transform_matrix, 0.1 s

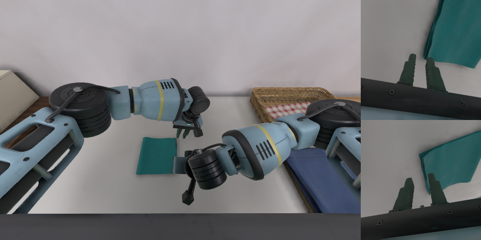R 377 -6 59, 38 27 -88, -6 96 27, 28. L 511 -4 56, -4 25 -97, -7 97 25, 20. Base. Head 0 50. Camera 192 0 543, 64 0 -77, 0 -100 0
right matrix: -0.921 -0.060 0.384 0.377 0.051 0.961 0.272 -0.006 -0.386 0.270 -0.882 0.059; gripper: 0.028
left matrix: -0.997 -0.068 -0.044 0.511 -0.077 0.966 0.249 -0.004 0.026 0.251 -0.968 0.056; gripper: 0.020
base: 0.000 0.000 0.000
head: -0.002 0.872

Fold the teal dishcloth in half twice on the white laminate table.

right matrix: -0.918 -0.063 0.392 0.375 0.047 0.963 0.265 -0.025 -0.394 0.262 -0.881 0.063; gripper: 0.040
left matrix: -0.997 -0.068 -0.044 0.511 -0.076 0.972 0.223 0.009 0.028 0.226 -0.974 0.060; gripper: 0.046
